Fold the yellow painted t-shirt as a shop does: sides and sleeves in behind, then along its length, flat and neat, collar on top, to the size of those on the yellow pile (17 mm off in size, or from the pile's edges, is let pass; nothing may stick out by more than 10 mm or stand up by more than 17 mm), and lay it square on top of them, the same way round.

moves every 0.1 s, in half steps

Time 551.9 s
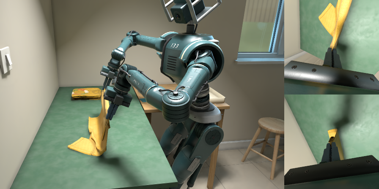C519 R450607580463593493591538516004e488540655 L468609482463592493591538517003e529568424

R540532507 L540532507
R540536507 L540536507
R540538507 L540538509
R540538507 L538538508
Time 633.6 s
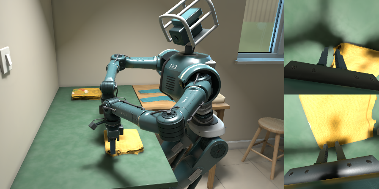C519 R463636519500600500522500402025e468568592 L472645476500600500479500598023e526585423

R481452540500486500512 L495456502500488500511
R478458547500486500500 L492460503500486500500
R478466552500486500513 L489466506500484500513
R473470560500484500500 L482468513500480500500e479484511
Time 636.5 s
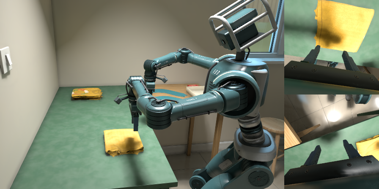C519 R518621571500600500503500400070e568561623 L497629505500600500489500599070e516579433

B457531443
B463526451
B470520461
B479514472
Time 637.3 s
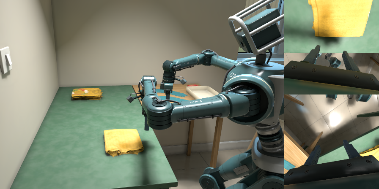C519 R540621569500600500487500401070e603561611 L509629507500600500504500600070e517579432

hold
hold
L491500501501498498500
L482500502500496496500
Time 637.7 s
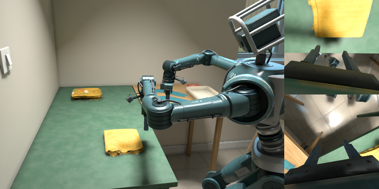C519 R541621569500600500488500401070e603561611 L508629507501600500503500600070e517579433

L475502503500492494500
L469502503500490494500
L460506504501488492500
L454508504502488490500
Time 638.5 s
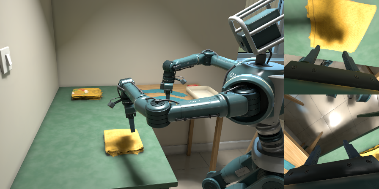C519 R541621569500600500488500401070e603561611 L491633509514599503486499599070e516581439

L467520502500492494500
L471522502500492494500
L473528503500494496500
L476534501500494496500
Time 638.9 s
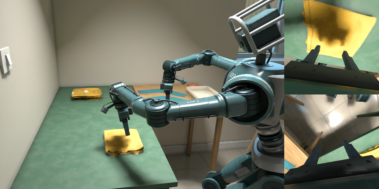C519 R541621569500600500488500401070e603561611 L485638509518598503481500598070e516583444

L480540501500496496500
L485542501
L491536501500498500500
L497530501
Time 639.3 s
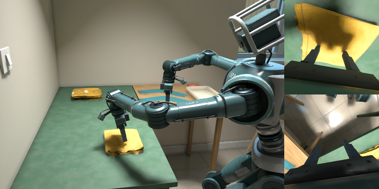C519 R541621569500600500488500401070e603561611 L482647509520598504479501598070e517587448

L500526500
L500522500
L500516500
L500512500
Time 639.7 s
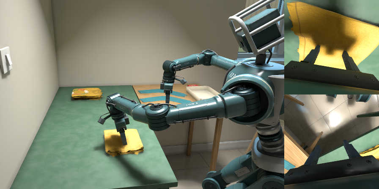C519 R541621569500600500488500401070e603561611 L482651509520598504479501598070e518589449

L500510500
L500508500
Le497492501
hold
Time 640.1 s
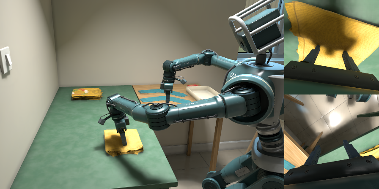C519 R541621569500600500488500401070e603561611 L482651509520598504479501598070e518589449

hold
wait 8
R499502497
R499508487494502500500
R501518470487506501500
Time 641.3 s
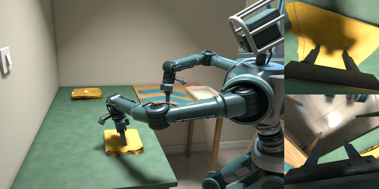C519 R541622567500600497486497401070e603562611 L482651509520598504479501598070e517588449

R501526451480508503500
R502530432471512502500
R504534416464516499500e499538502
R508534400456520498500e498544499
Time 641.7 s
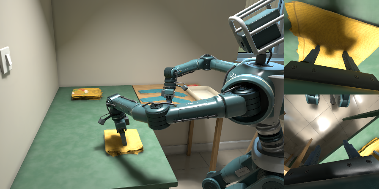C519 R542629551498597474476474406070e602568611 L482651509520598504479501598070e517588449

R511528387448526495500e502550501
R515518377443532491500
R518508370437538485500
R518492368431542478500
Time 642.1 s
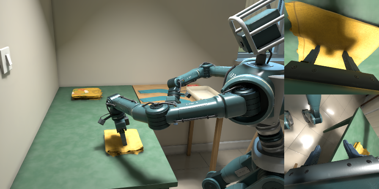C519 R545632524495577436452442434070e603581610 L482651509520598504479501598070e517588449

R516478375427546472500
R510462384424552464500
R504450401421556455500
R498444422419556448500
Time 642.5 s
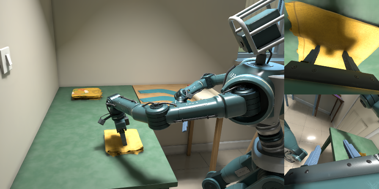C519 R547623501480535408419441495070e607598608 L482651509520598504479501598070e517588449

R489444444417556443500
R482448469419556437500
R475458493421556433500
R471474515421556431500
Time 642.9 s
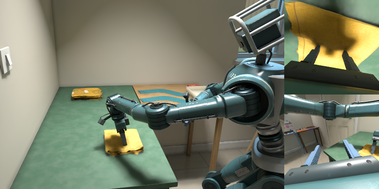C519 R543613496449497414414499551070e615613604 L482651509520598504479501598070e517588449

R473494530422552430500e560572467
R479512543426550429500e560562467
R485526550429550432500e559554469
R495544554435548435500e557548468
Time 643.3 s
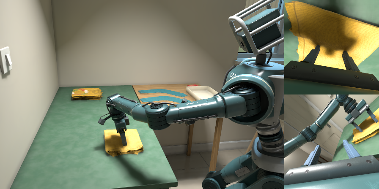C519 R539617505418493443454568558070e628627598 L482651509520598504479501598070e517588449

R504554551440544439500e555540468
R512562547447542443500e552534471
R520564542454538448500e549528472
R527562536460534455500e544522474
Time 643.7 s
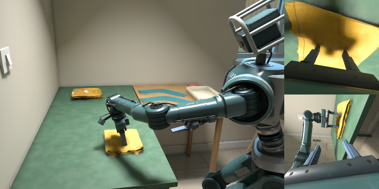C519 R542630515406514468503595532070e639634591 L482651509520598504479501598070e517588449

R529556530466532459500e538518478
R529548524472526466500e531514482
R525538518478520472500e525510486
R520528514486516482500e520506488
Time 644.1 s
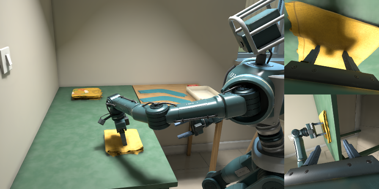C519 R548639520407531481530595510070e646637588 L482651509520598504479501598070e517588449

R512518507492510488500
hold
R500502500
hold
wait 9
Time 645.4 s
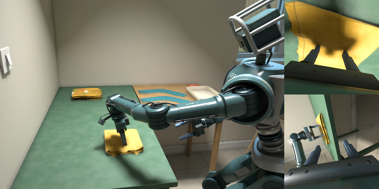C519 R549641521408534483534594507070e648638587 L482651509520598504479501598070e517588449

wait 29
L504506500
L508506501
L513506501
L518506503
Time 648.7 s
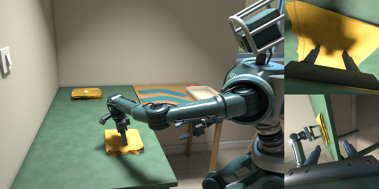C519 R549641521408534483534594507070e648638587 L483651510520598504479500598070e517588448

L521506502
L523506502
L523506502
L525506503
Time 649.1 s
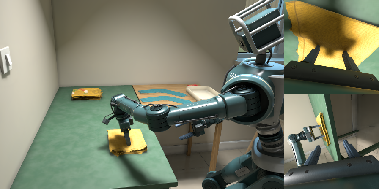C519 R549641521408534483534594507070e648638587 L487651510519598504478500598070e518589446

L526506504
L526506504499502497500
L526506504
L529506503
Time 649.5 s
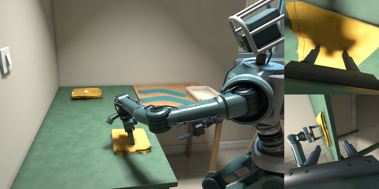C519 R549641521408534483534594507070e648638587 L492652511520598503479501598070e518589444

L531506503501502498500
L528506504
L525506503
L519506501
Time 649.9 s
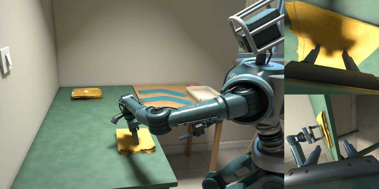C519 R549641521408534483534594507070e648638587 L497651512520598504480500598070e518590442

L515506501
hold
hold
L504506500
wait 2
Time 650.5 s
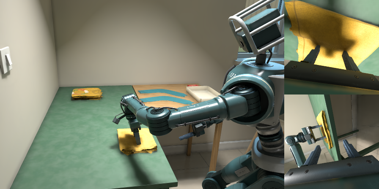C519 R549641521408534483534594507070e648638587 L499651513520598504480500598070e518590442

L507506498
L511506500
L513506501
L515506501
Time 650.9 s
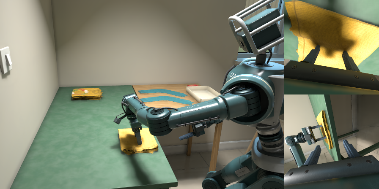C519 R549641521408534483534594507070e648638587 L500651513520598504480500598070e518590442

L521506502
L525506503
L525506503
L526506504
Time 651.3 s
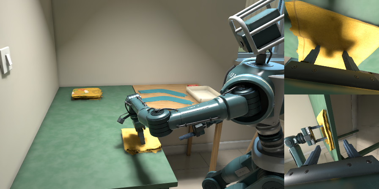C519 R549641521408534483534594507070e648638587 L505651514520598504480500598070e518591441

L526506504501502498500
L526506504
L527506502
L527506502
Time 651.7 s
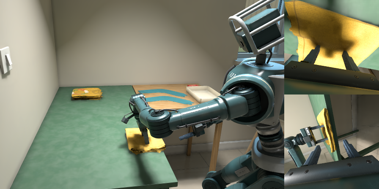C519 R549641521408534483534594507070e648638587 L510651514520598504481500598070e519591440

L526506504
L528506504498502499500
L528506504
L527506502
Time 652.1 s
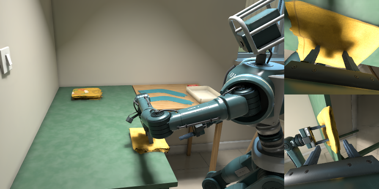C519 R549641521408534483534594507070e648638587 L515651516520598504481500598070e519592440

L525506501
L525506503
L523506502
L519506501
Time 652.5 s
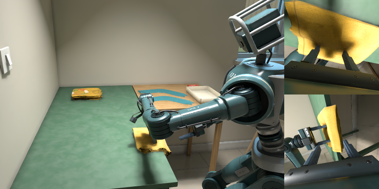C519 R549641521408534483534594507070e648638587 L519651516520598504482500598070e519593440

L515506501
L511506500
hold
L504506500
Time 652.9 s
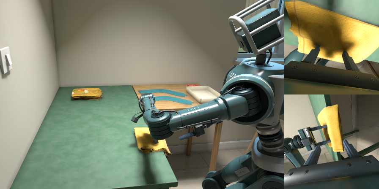C519 R549641521408534483534594507070e648638587 L521651516520598504482500598070e519593440

hold
hold
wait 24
R498504499499500502503
R496510499498500506509
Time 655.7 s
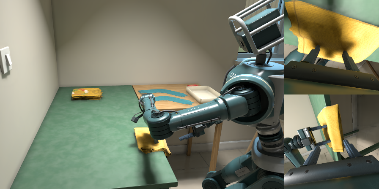C519 R549642521407533483533594506077e648638586 L521651516520598504482500598070e519593440

R494516500499500508500
R491520501498500510508
R487522499498500512500
R486526497497500514506e524514471
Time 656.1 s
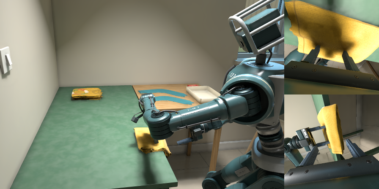C519 R547646521405525482525597505091e652639584 L521651516520598504482500598070e519593440

R482526495498500512500e529518458
R480524497498500510500e527520451
R478520496499500508500e518518453
R476516495e507514460
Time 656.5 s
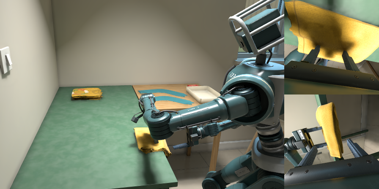C519 R542651520403518482518598503093e657643575 L521651517520598504482500598070e519593440

R472512496499500502500e490510470
R470510495499500502503e478508485
R466506493e469506490
R464504493
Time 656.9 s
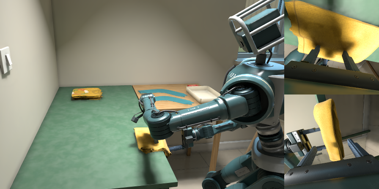C519 R535652518403517482517599503096e653645570 L521651517520598504482500598070e519593440

R465504495
R465502495
R466500493
R468500494
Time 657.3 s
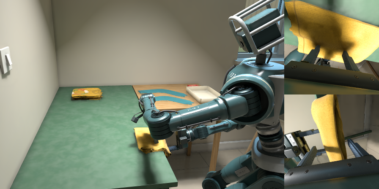C519 R528653517403517482517599503096e646645568 L521651516520598504482500598070e519593440

R470500495
R472500496
R478502496
R482500497
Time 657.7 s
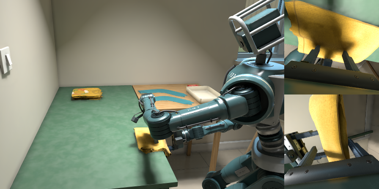C519 R522653516403517482517599503096e640646566 L521651516520598504482500598070e519593440

R485500499
R490500498
R494502500
hold
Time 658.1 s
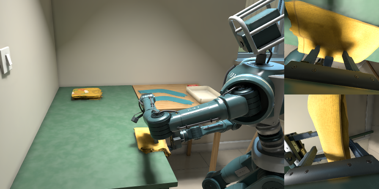C519 R520653516403517482517599503096e638646565 L521651516520598504482500598070e519593440

R500500500
hold
R500500500500500500497
hold
R500500504
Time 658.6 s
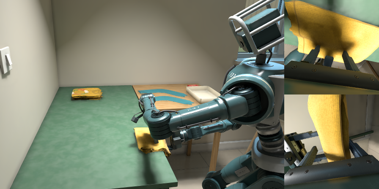C519 R520653516403517482517599503093e638646565 L521651516520598504482500598070e519593440

R502498505
R503498508500500500493
R503498508e499498515
R504498506500500500493
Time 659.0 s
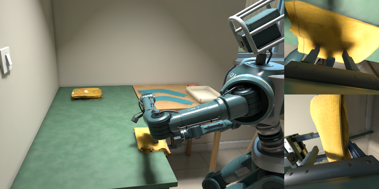C519 R521652517403517482517599503082e639645567 L521652517520598504482500598070e519593440

R507498505
R509500504500500500493
R511500504
R512498502500500500493
